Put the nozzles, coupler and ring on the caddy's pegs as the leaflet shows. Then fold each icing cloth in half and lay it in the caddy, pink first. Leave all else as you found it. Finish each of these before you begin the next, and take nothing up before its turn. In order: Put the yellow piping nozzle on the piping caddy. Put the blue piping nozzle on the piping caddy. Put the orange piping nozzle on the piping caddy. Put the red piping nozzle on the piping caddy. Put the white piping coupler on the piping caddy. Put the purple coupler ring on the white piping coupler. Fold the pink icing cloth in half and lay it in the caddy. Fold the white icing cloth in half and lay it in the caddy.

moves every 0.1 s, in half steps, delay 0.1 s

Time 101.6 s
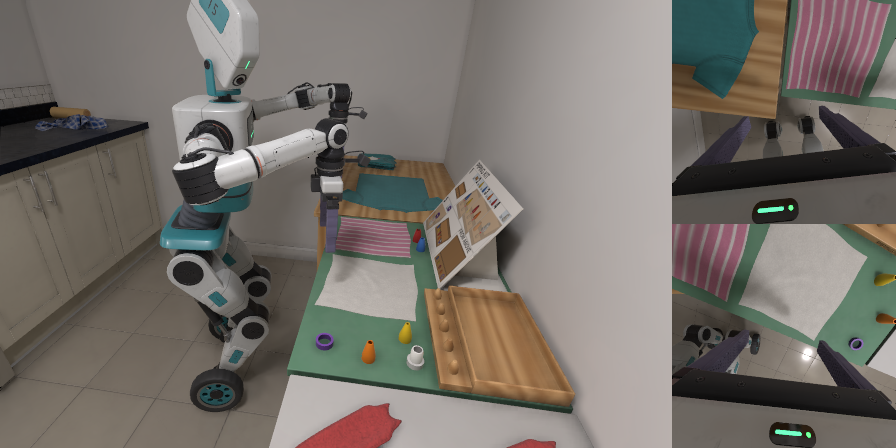C527 R494608448500600500514500401128e433557407 L498597554500600500515500401128e465542621

hold
B500500498
B500500492
B500500483
B500500475
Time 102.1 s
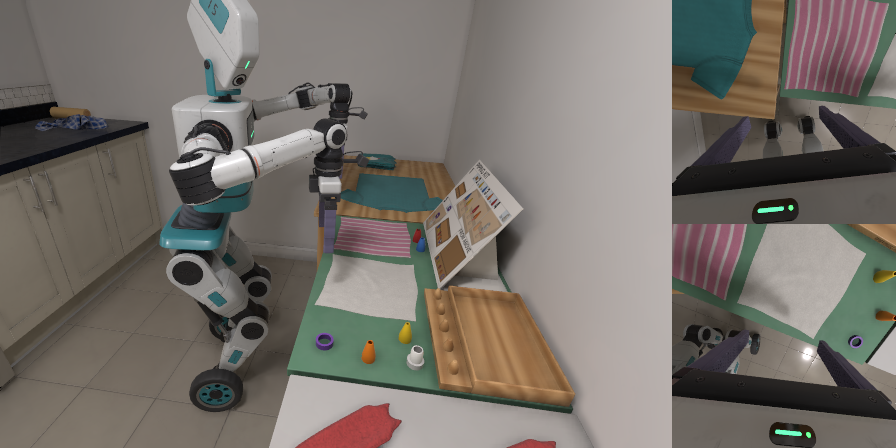C527 R492608447500600500513500401128e431557407 L498597553500600500513500401128e466542620

R499500498 L499500498 B500500467
B500500460
B500500453
R498500499 B500500447
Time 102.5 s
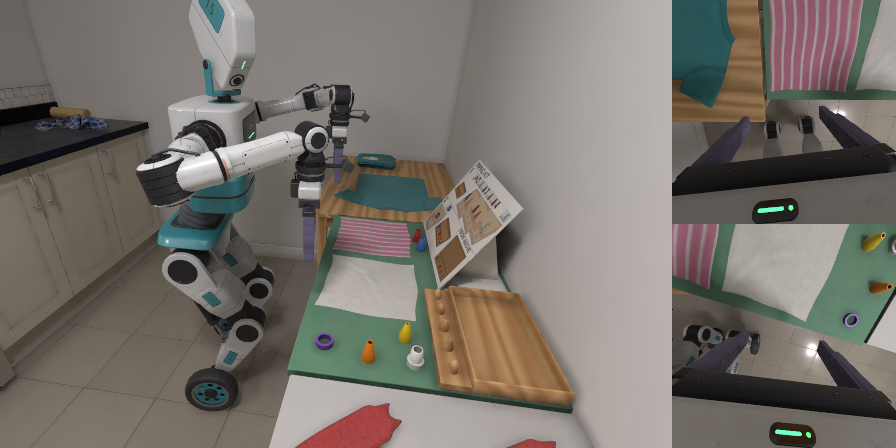C527 R479608434500600500500500400128e412557402 L499597538500600500500500400128e476542608

B500500441
L499500498 B500500435
B500500430
B500500427
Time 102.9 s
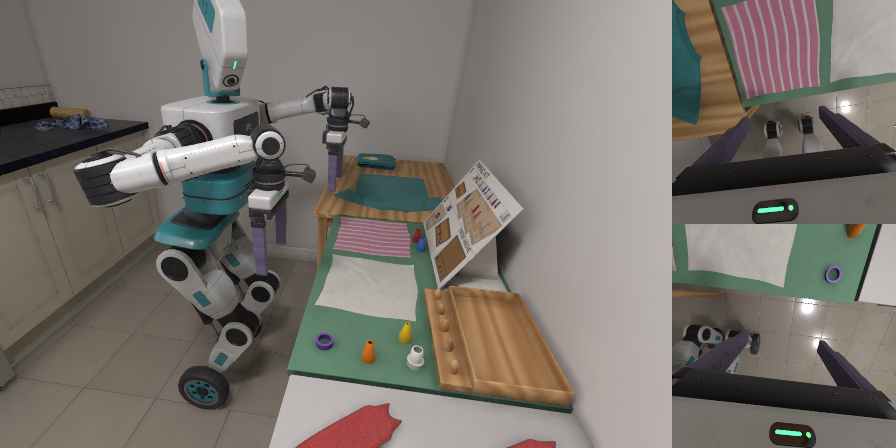C527 R459608420500600500482500402128e392557400 L497597519500600500483500402128e486542595

B500500424
B500500422
B500500421
B500500420
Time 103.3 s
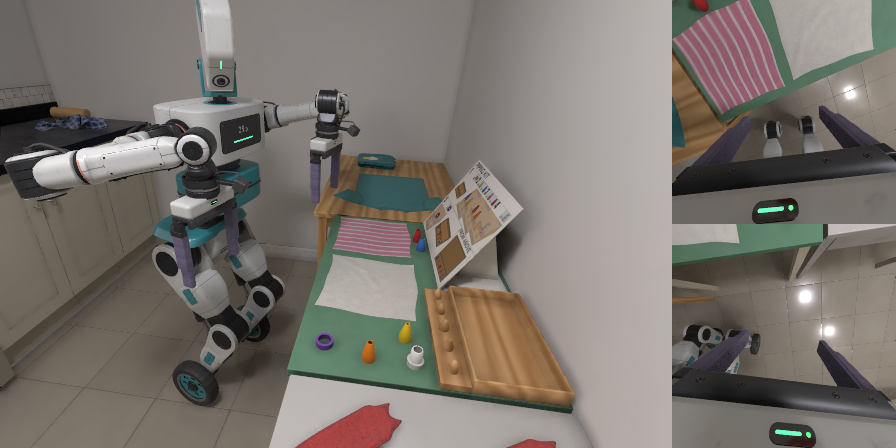C527 R429608406500600500459500409128e359557404 L489597494500600500460500409128e496542570

B500500420
B500500422
B500500424
B500500427
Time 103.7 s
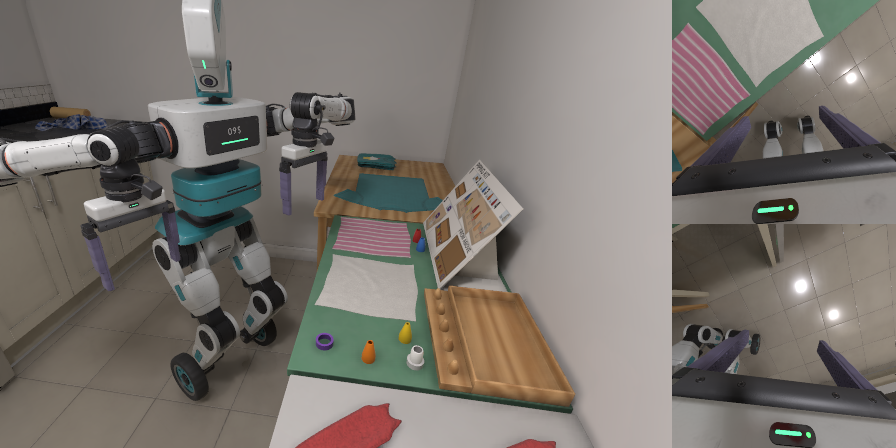C527 R395608400500600500438500421128e327557415 L475597470500600500438500421128e500542543

B500500430
B500500435
B500500440
B500500446
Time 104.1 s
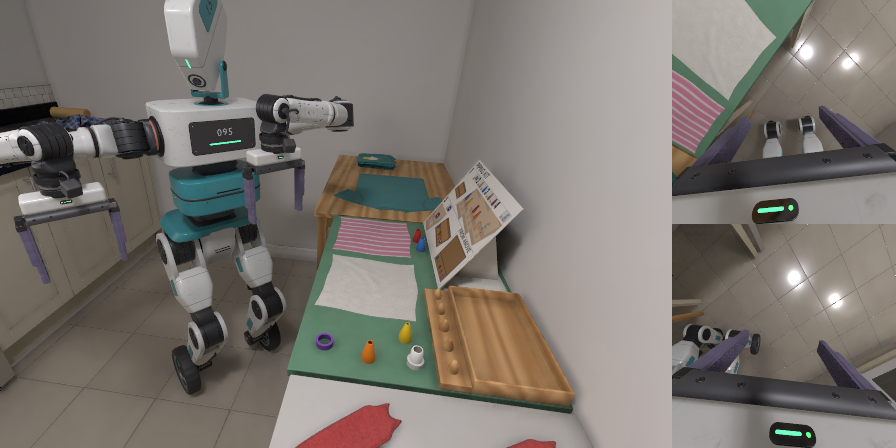C527 R365608402500600500423500436128e301557432 L458597454500600500423500436128e498542519

B500500452
B500500459
R502500499 B500500466
L502500499 B500500474
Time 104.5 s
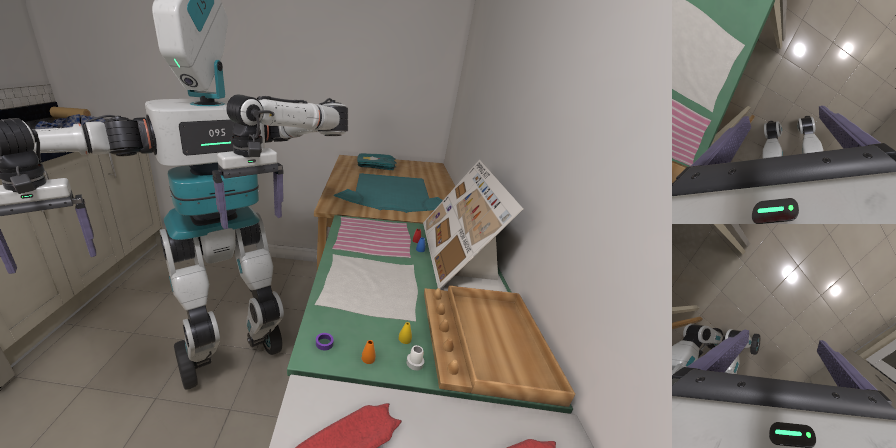C527 R344608408500600500414500449128e283557449 L444597444500600500414500449128e493542500

B500500482
R502500499 L502500501 B500500491
B502500496
B511500493
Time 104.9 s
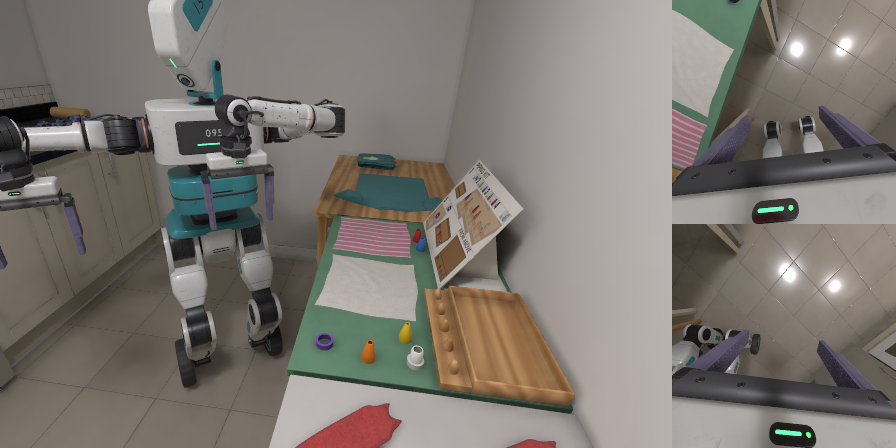C527 R340608409500600500412500452128e280557452 L441597442500600500412500452128e492542496

B523500486
B535499478
B545499471
B553498465
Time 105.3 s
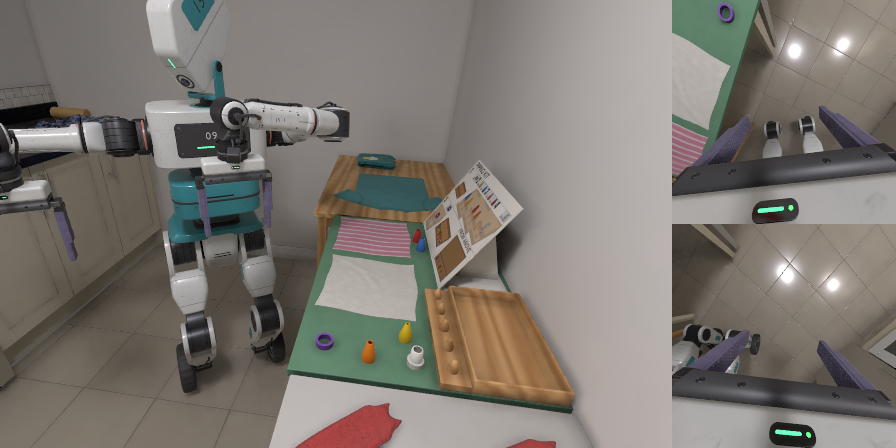C527 R339608402500600500410500457128e281557449 L441597429500600500410500456128e494542484

B559498462
B562498461
R498500501 B562498461
B559498462
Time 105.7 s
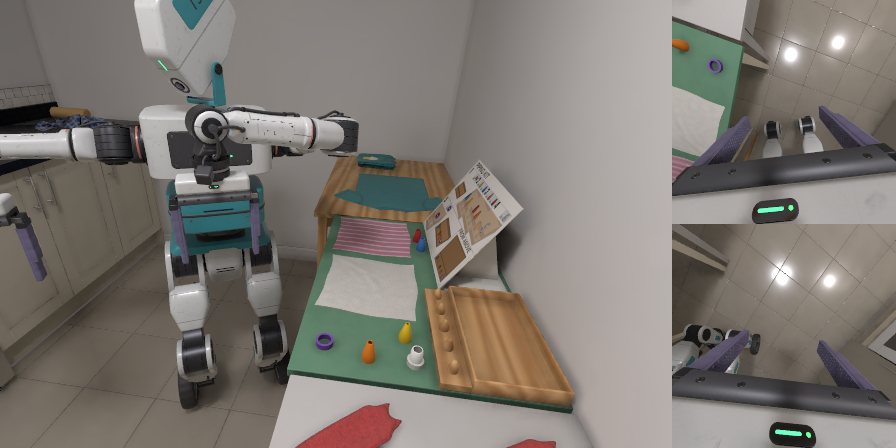C527 R334608384500600500405500468128e283557438 L439597400500600500405500467128e498542449

B554498465
R500500500 B546498470
B536499476
B525500483
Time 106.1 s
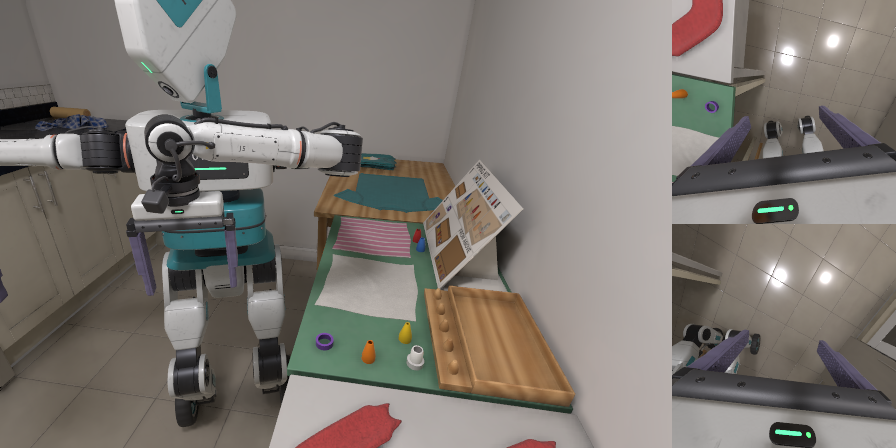C527 R328608369500600500402500478128e283557427 L434597372500600500402500478128e498542410

R502498501 B513500491
B504500500
B501500509
B502500517
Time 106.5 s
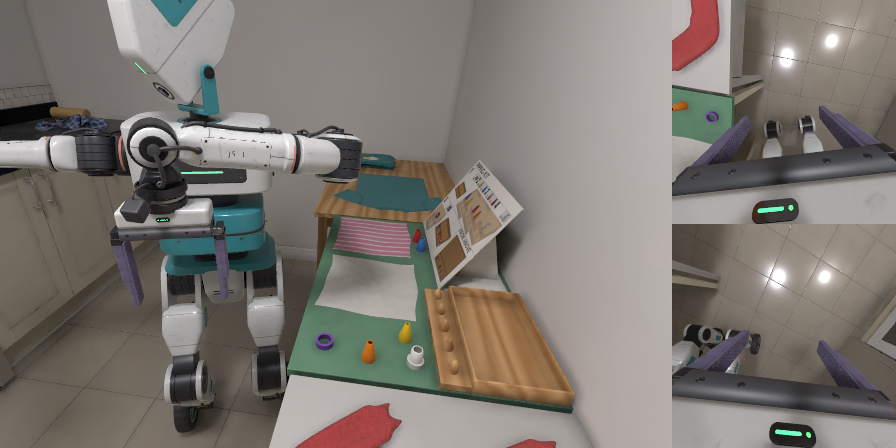C527 R328608366500600500402500479128e283557424 L434597369500600500402500479128e498542406

B504500525
L502500499 B506500534
B507500542
R502500499 L502500499 B508500549
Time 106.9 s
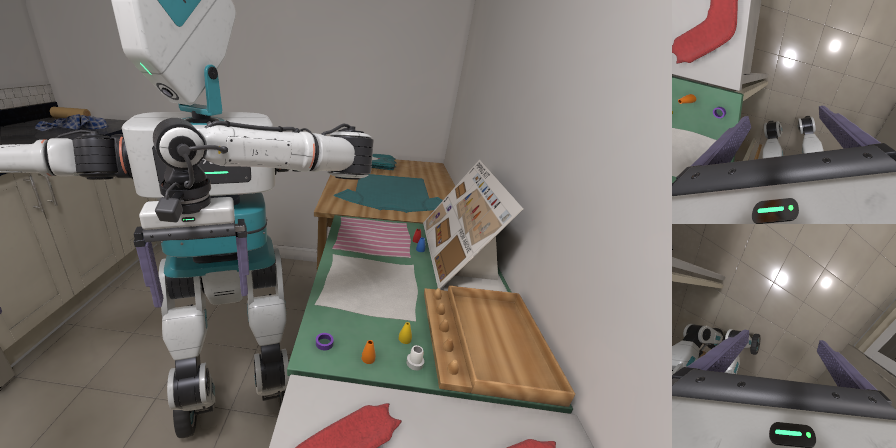C527 R338608357500600500404500471128e287557414 L444597370500600500404500470128e503542411

B509501556
B510501562
R502500499 B511501567
L502500501 B512500571
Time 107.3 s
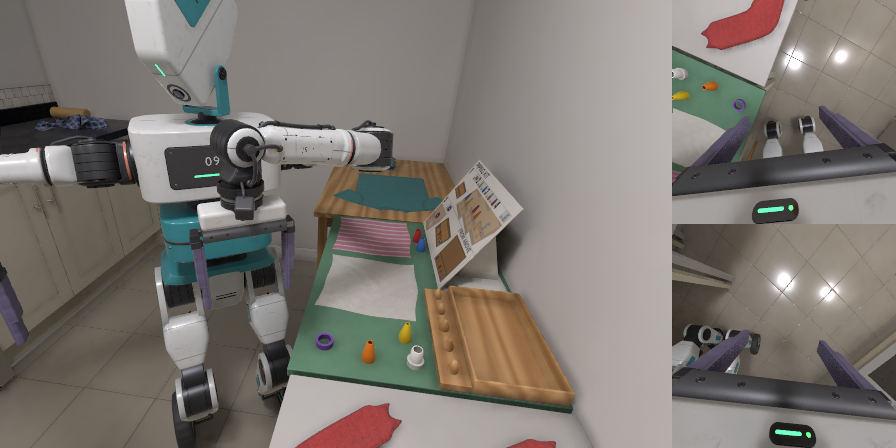C527 R363608342500600500411500454128e301557390 L464597373500600500411500454128e515542424

B512500574
B512501577
B512501579
B513501579
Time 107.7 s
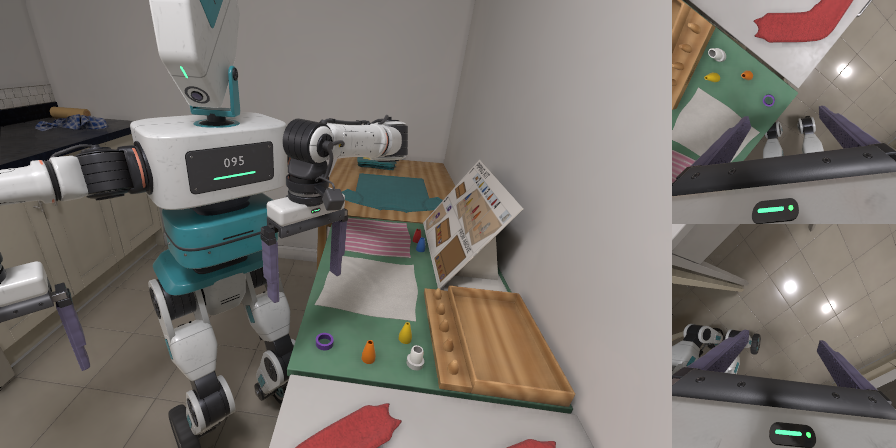C527 R397608329500600500425500434128e326556361 L489597383500600500425500434128e526542444

B513501579
R502500499 B512501577
B511501575
B511501571
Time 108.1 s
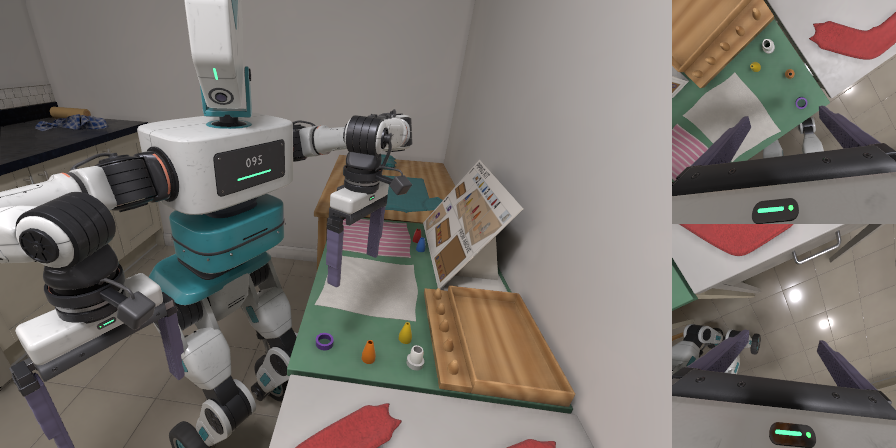C527 R440608325500600500445500416128e368556335 L513597402500600500445500416128e533542474

R498500501 B511501567
B510500562
B509500556
L498500499 B508500549
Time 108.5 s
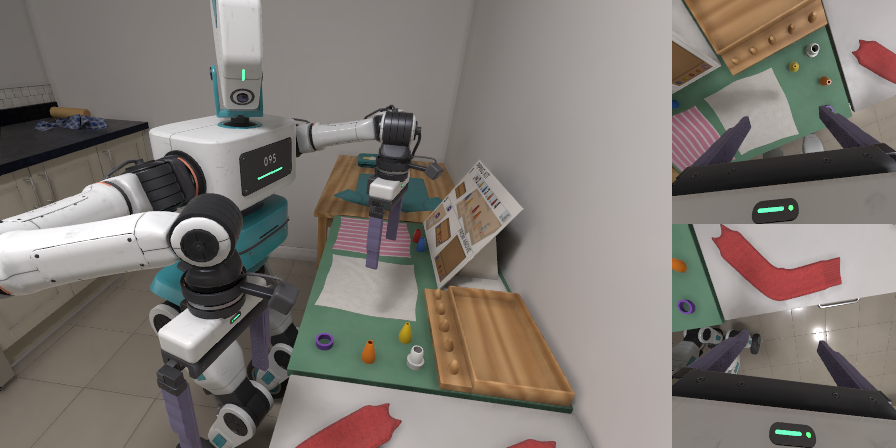C527 R468608328500600500461500408128e391556326 L526597417500600500461500408128e533542489

B507501542
R499500498 B505501534
R498500499 B504500526
B503499517
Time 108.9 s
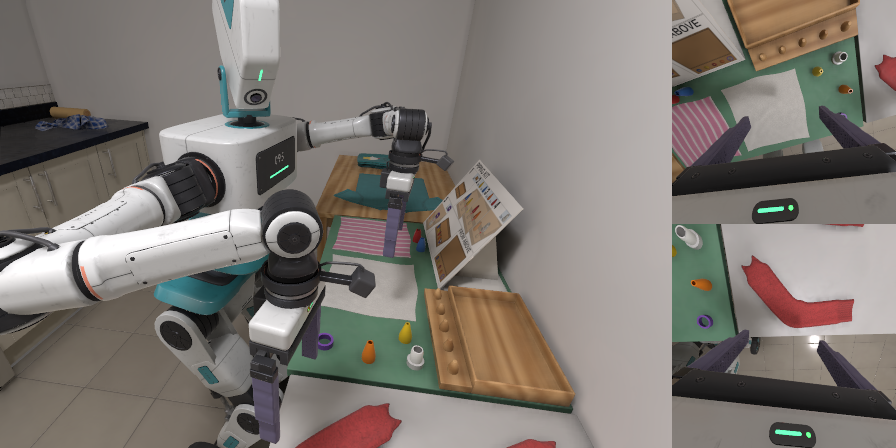C527 R486608334500600500472500404128e412556322 L533597429500600500472500404128e531542502

R498500499 L499500496 B501500509
hold
hold
hold
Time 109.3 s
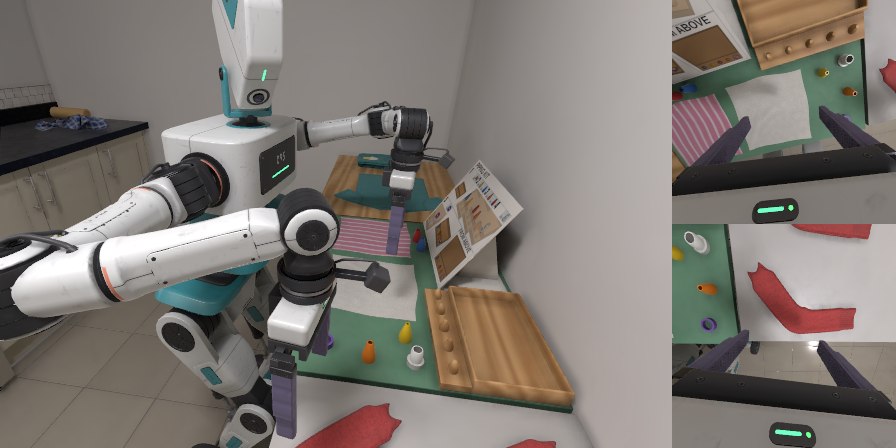C527 R489608335500600500475500403128e417557321 L534597431500600500475500403128e530542505

hold
hold
hold
hold
L505502497499502498500
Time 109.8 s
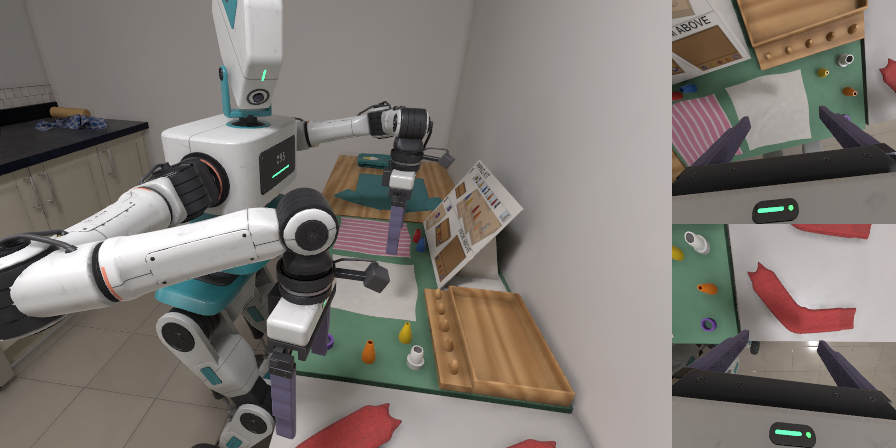C527 R489608335500600500475500403128e417557321 L534597431500600500475500403128e530542505

L514506492497506495500
L523510486494510491500
L532514481491514488500
L541516475489518482500e501500504
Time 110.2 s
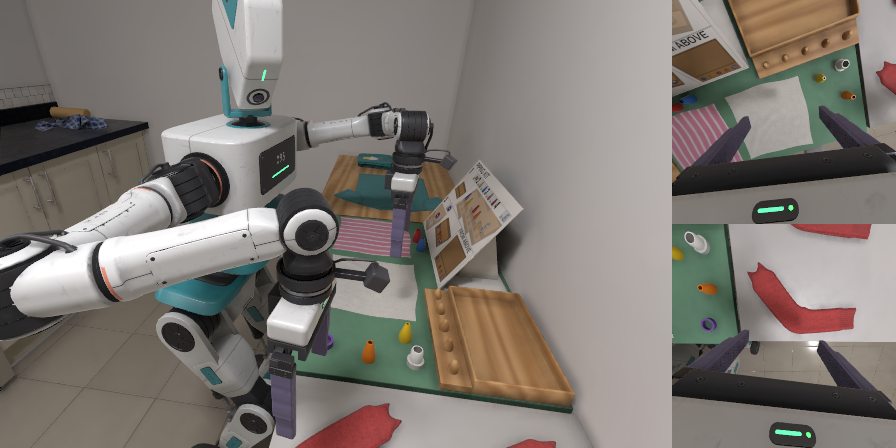C527 R489608335500600500475500403128e417557321 L539599428506600495467497405128e531544505

L550516470490524478500e500498506
L557512467489530474500e501502504
L565512463488534470500e503508510
L570510459489540464500e503508510
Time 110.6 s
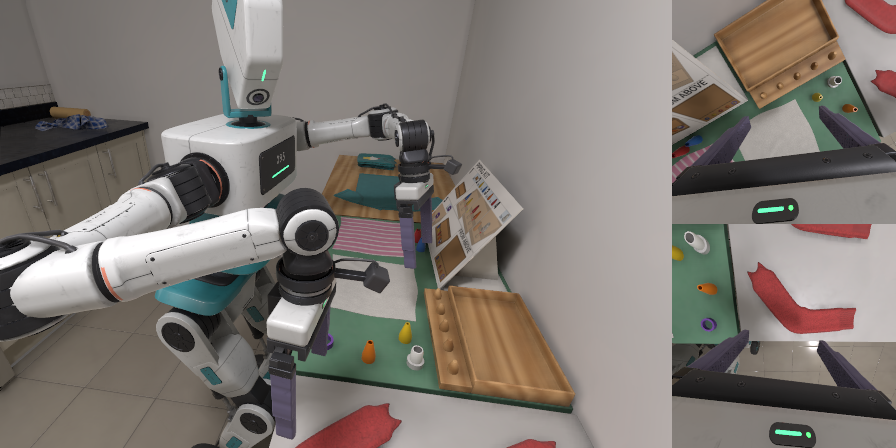C527 R489608335500600500475500403128e417557321 L552603420523596484447498415128e531544506

L573506456491546457500e503508512
L575498454494552452500e503508512
L572492450497558449500e503510512
L563488447500564442500e504512514
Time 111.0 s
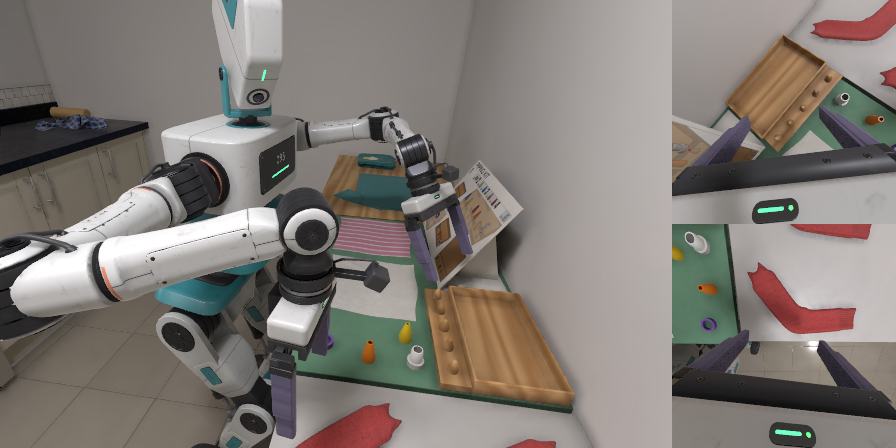C527 R489608335500600500475500403128e417557321 L566603411542585469423515438128e531545507

L553484443504568437500e503510512
L539480442509572432500
L522476441512578427500
L499468438513580424500e504518522
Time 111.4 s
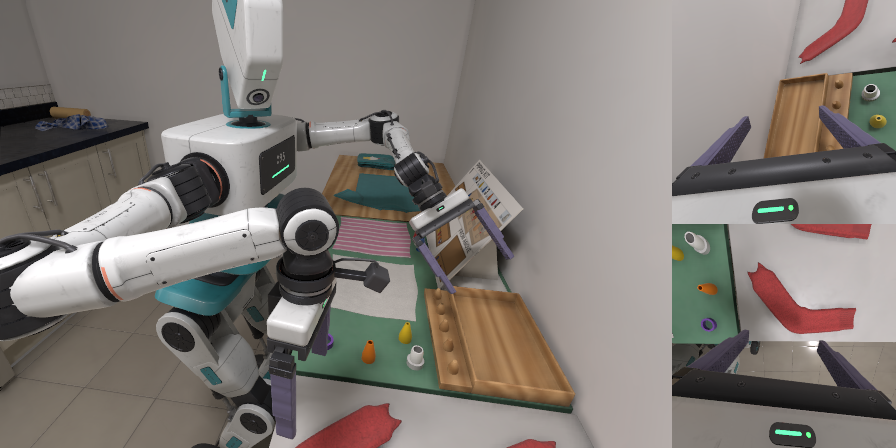C527 R489608335500600500475500403128e417557321 L577599399555563445420558485128e532548509

L478454440511578421500e504522524
L459442446504576418500e504528532
L443436457503576417500e503532536
L430438469502572411500e502536539
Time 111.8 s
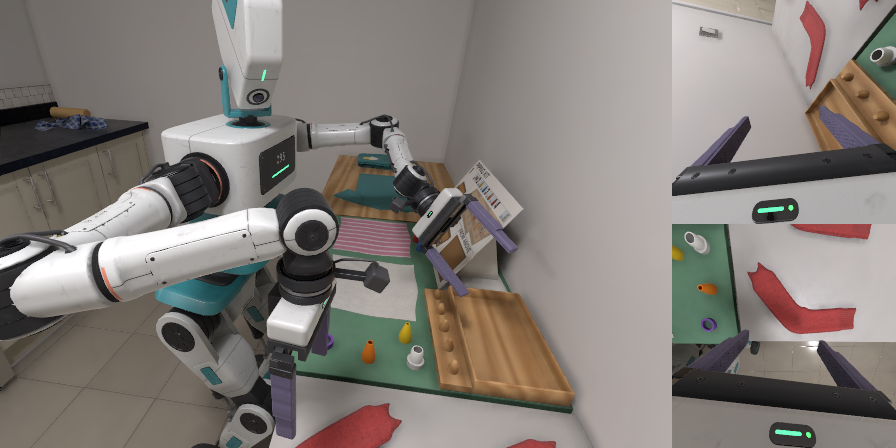C527 R489608335500600500475500403128e417557321 L570589386544535417473593526128e533552515

L417446482498570405500e501536535
L404462496498568403500
L400474511497564400500
L402488529497562391500
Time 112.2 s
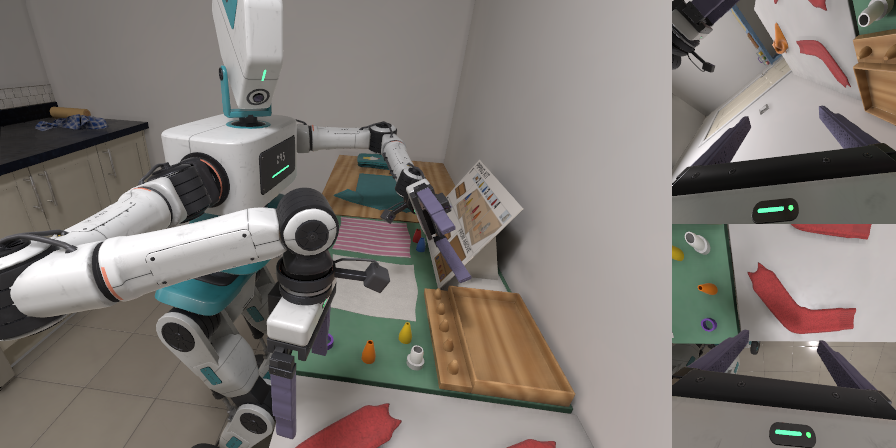C527 R489608335500600500475500403128e417557321 L551578383512514402556581518128e533558523

L424504549498560389500e494510541
L454524563505556391500e494494539
L478542576510552394500e493486535
L494564588516550401500e491482535
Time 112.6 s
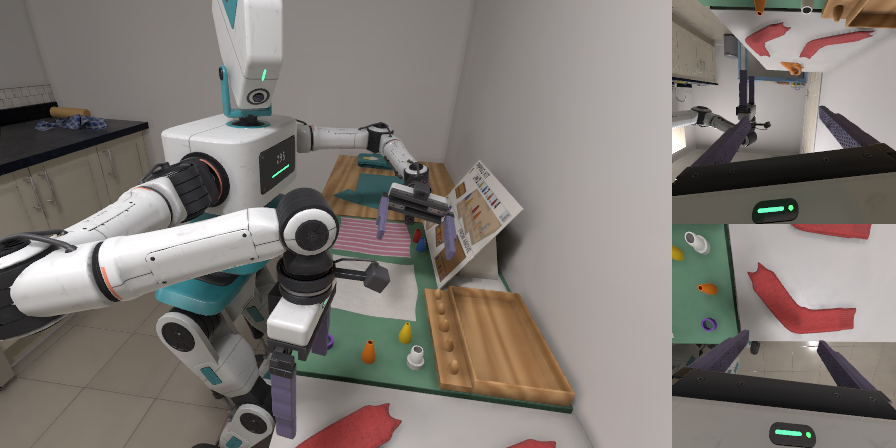C527 R489608335500600500475500403128e417557321 L536581395480520404598510482128e531560531

L509580599522550408500e490482534
L526586609527548414500e490486532
L541586619531546422500e491486527
L551584627536544431500e490486525
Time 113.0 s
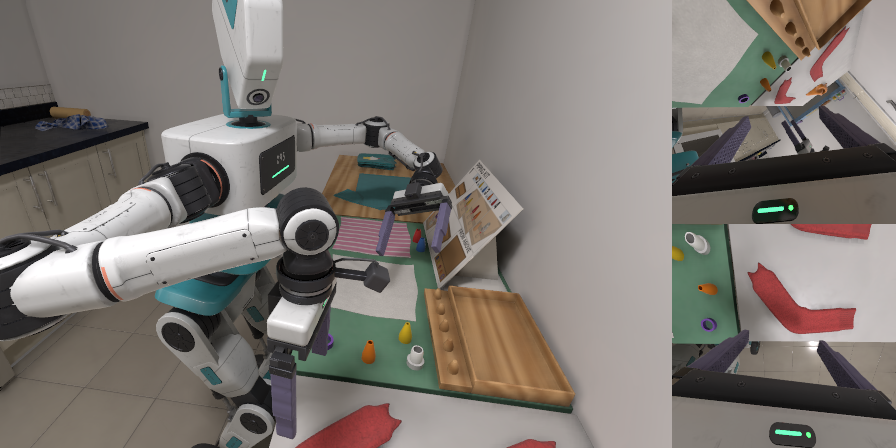C527 R489608335500600500475500403128e417557321 L539599418471553420569454444128e529557540

L559574633540542440500e490484523
L563562639542538448500e490488523
L565550638542534456500e489486521
L562538635542530464500e490492519
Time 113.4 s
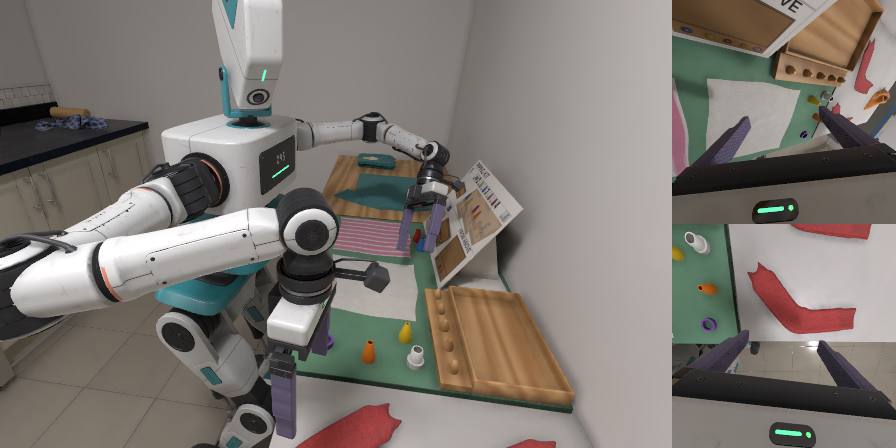C527 R489608335500600500475500403128e417557321 L552615449481584449524454415128e526555546

L556526630540526471500
L550516621538522478500
L543508609535518483500e494492510
L537500594531514486500e496496507
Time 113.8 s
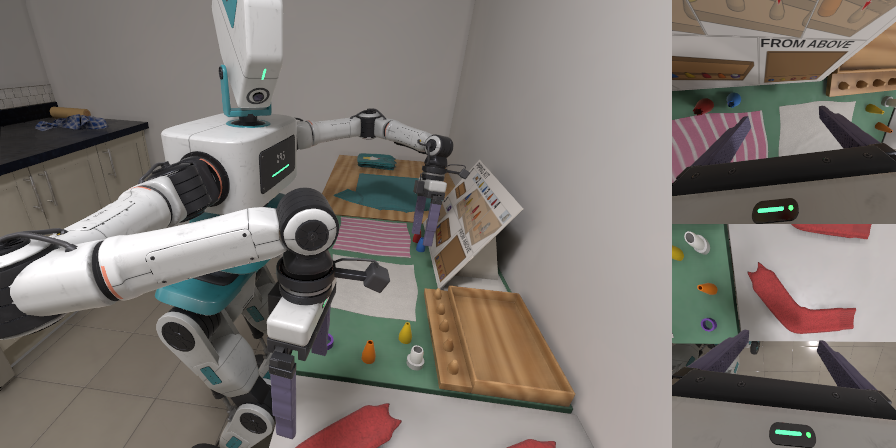C527 R489608335500600500475500403128e417556321 L565620480494598482496481402128e524553552

L529498579526510489500e492494510
L520496563521508493500e497496505
L514494548515504496500e497498505
L510498530510502497500e499498502
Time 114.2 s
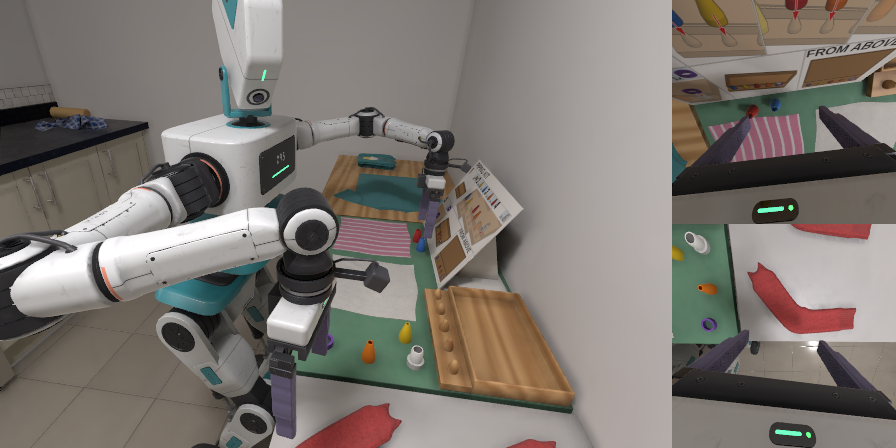C527 R489608335500600500475500403128e417557321 L570620493499600497489497401128e523553553

L505498513
L501498504
hold
hold
hold
